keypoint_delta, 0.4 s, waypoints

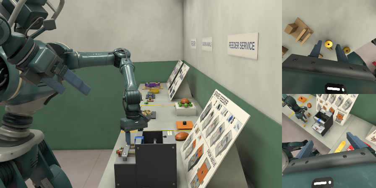R -172 102 658, 58 67 46, 68 -8 -73, 110. L -45 432 1141, -1 100 0, -86 -1 -51, 46. Base. Camera 1263, -1 18 98, 100 4 0

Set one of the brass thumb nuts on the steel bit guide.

R500500500 L500510500500500500500500500 B500500500
